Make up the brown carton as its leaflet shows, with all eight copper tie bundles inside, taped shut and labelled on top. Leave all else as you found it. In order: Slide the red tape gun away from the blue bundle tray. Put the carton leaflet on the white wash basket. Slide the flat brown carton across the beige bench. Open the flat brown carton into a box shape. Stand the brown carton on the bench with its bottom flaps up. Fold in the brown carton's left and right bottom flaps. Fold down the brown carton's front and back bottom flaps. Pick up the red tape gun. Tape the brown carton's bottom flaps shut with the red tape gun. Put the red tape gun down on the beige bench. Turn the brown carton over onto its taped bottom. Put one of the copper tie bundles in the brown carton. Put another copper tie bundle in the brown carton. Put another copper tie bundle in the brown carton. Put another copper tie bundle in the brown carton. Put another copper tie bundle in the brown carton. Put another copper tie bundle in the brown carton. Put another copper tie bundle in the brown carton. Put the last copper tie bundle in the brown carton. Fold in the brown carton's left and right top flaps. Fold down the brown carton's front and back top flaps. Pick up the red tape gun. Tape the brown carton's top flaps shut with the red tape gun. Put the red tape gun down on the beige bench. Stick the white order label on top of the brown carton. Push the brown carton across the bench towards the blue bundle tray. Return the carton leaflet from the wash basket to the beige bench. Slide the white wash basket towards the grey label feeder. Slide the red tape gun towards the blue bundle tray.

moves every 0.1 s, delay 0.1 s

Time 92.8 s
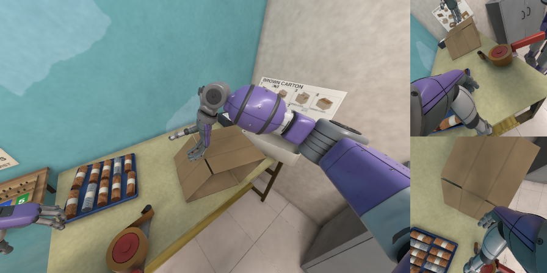C537 R480582341413547484545588515083t515497624i521593625m504597625r488598622e571551310 L382615286490599489422486439081t515499624i521403625m504403625r487402621e385571208

R519522460504499533500t500512500i500487500m500488500r500489500 L557494515494504502500t500486500i500512500m500512500r500513500
R519522461505502532500t500513500i500489500m500488500r500489500 L556495515494505503500t500494500i500511500m500512500r500513500
R522523464507506531500t500506500i500495500m500489500r500489500 L557495515495505503500t500495500i500511500m500511500r500505500
R524524467509510529500t500504500i500497500m500495500r500495500 L557495515496506504500t500497500i500505500m500505500r500505500
R524522472509513525500t500503500m500496500r500495500 L553496514497506504500i500504500m500504500r500504500
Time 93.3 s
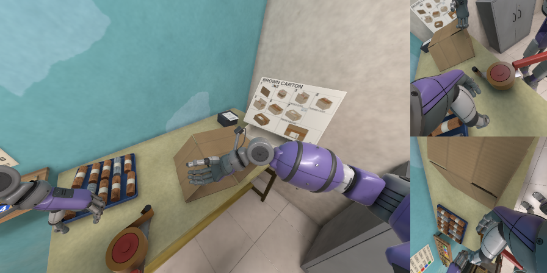C537 R490592322401496490493597524050t515514624i521578625m504579625r488581622e600568284 L412612293484597480418475448050t515486624i521421626m504421625r487419621e385574220

R522519477509514521500t500499500i500500501m499500500 L548497512497506504500t500493500i500504500
R521516483508515517500t500506500i500496500m500497500 L543498511498506504500t500499500i500501500
R519515489507516512500t500501500i500499500m500499500 L537499510499506504500t500494499i500504499m500502499
R517514492506516509500t500506499i500497499m500498499 L534499509500505504500t500502500i500499500m500501500
R517513493506515508500t500499500i500502500m500501500 L533500508501505505500m500500501e513503527
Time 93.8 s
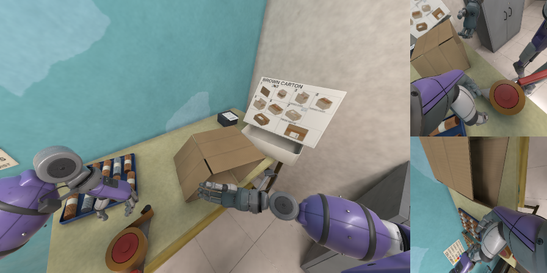C537 R501599314407466512474586543044t515517624i521575625m504576625r488578622e611574259 L434611299473594479416467458040t515480624i521425625m504424625r487423621e393581239

R523516495506520507500t500499500 L540501510502508507500m500499501e514499533
R531520498508525506500 L549502512504511509500e520497541
R536521503508529503500 L556503514506513510500t500501500e525495545
R540522508507532500500 L557506514509514512500e531496543
R539520514505532496500 L554509513513515513500e536502536
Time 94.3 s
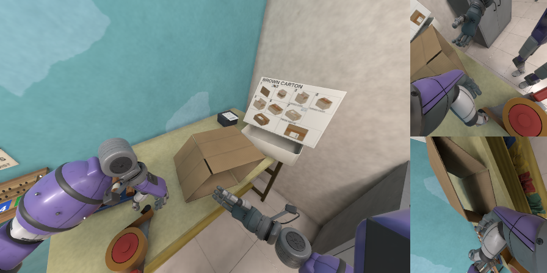C537 R514607314419455538484578560045t515517624i521577625m504577625r488578622e594595218 L454612304459590488415457468044t515483624i521423626m504423626r487423621e402581258

R540520519504532493500 L553511512517517513500
R540518523503531490500 L550513511520518512500
R540517526501531488500 L547513511522519511500
R539517529499530486500 L542515509523519510500
R539515532498528485500e504511527 L538516509524519508500
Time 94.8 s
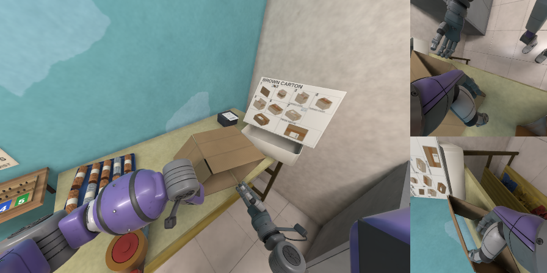C537 R538618327447462576535572560045t515517624i521577625m504577625r488578622e568603204 L481617313441574533419445479045t515483624i521423626m504423626r487423621e421583272

R540515534498528483500e503512534 L534517508525520507500
R538515533497527483500e501513539 L530517508525520506500e510511494
R525508523498519488500e501509530 L520511505518514503500
R510504511498509494500 L508507501
L501500501502502500500
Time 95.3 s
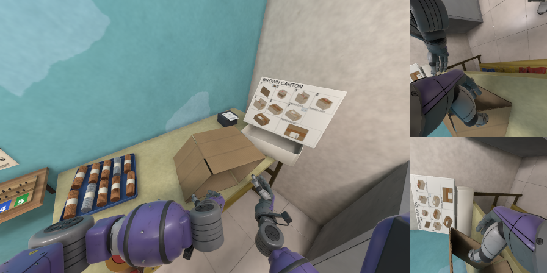C537 R556625340475475594572560535045t515517624i521577625m504577625r488578622e569608218 L497623317450548573419444481045t515483624i521423626m504423626r487423621e429588272

L499500500
L499501500
hold
hold
L499501501
hold
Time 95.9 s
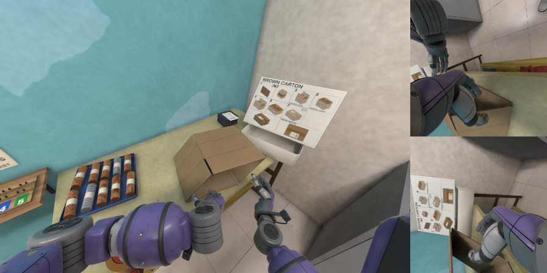C537 R556625341476476594572560534045t515517624i521577625m504577625r488578622e568608219 L497623318451547573419444482045t515483624i521423626m504423626r487423621e429588272

hold
hold
R497505515499500503500 L497506515499500503500
R493509528498501506500 L493510530498500506500
R491509534498501506500 L491509536498501505500
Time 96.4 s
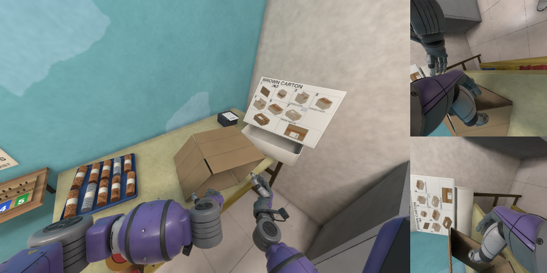C537 R556626345476476594571562534045t515517624i521577625m504577625r488578622e568609221 L495625322450546573420442482045t515483624i521423626m504423626r487423621e429587273

R491505529 L491504531498501502500
R491502525e498502527 L491501525
R492500520e503500525 L492500521
R495500514e505499517 L495500514
L498500506
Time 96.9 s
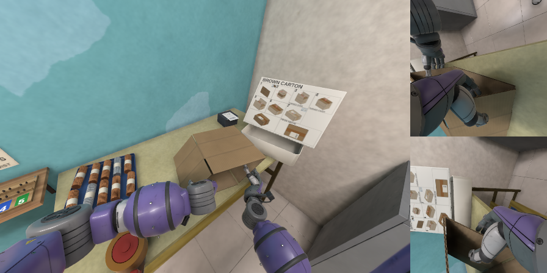C537 R551627358478476595569565532045t515517624i521577625m504577625r488578622e565611236 L491627336449546572422439484045t515483624i521423626m504423626r487423621e429583276

hold
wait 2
Rr499500499
hold
L501500499
R500500500
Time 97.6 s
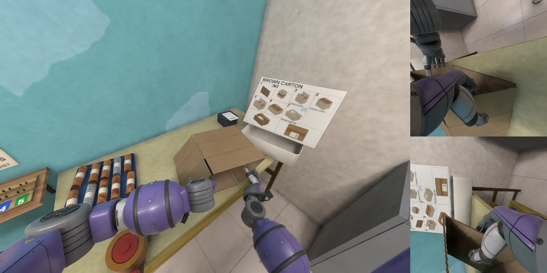C537 R551627359478476595569565532045t515517624i521577625m504577625r488577621e566611238 L491627336449546572422439484045t515483624i521423626m504423626r487423621e428583276

hold
hold
Rt500505500i500495500m500495500r500496501 Lt500495500i500505500m500506500r500505500
hold
Ri500495500m500495500r500495500 Li500506500m500506500r500505500
Rt500504500i500495500m500495500r500494500 Lt500496500i500506500m500506500r500505500
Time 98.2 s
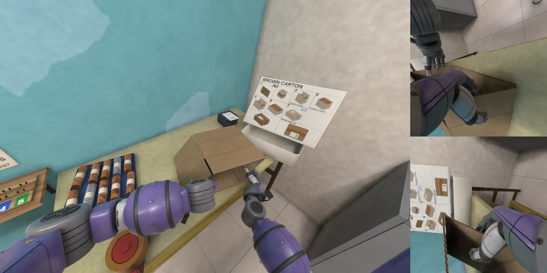C537 R551628359478477595569565532038t515520624i521573625m504573625r487574622e566611238 L491627336449546572422439484037t515480624i521427626m504427626r487427621e428583276

Ri500495500m500495500r500495500 Li500506500m500506500r500505500
Rt500504500i500495500m500495500r500495500 Lt500496500i500506500m500506500r500505500
Rt500504500i500495500m500495500r500495500 Lt500496500i500506500m500506500r500505500
Rt500504500i500495500m500495500r500495500 Lt500496500i500506500m500506500r500505500
Rt500504500i500495500m500495500r500495500 Lt500496500i500506500m500506500r500505500
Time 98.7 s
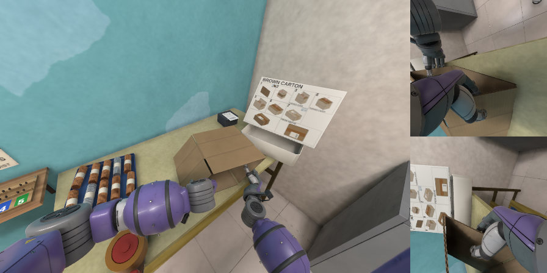C537 R551628359478476595569565532025t515525624i521566626m504566625r487566622e566611238 L491627336449546572422439484023t515475624i521436626m504436626r487434621e429583276

Rt500504500i500494500m500495500r500495500 Lt500496500i500506500m500506500r500505500
Rt500504500i500494500m500495500r500495500 Lt500495500i500506499m500506499r500505500
Rt500504500i500494500m500495500r500495500 Lt500495500i500506499m500506499r500505500
Rt499505500i500494500m500495500r500494500 Lt500495500i500506500m500505500r500505500
Rt499505500i500499500m500495500r500494500 Lt500495500r500505500
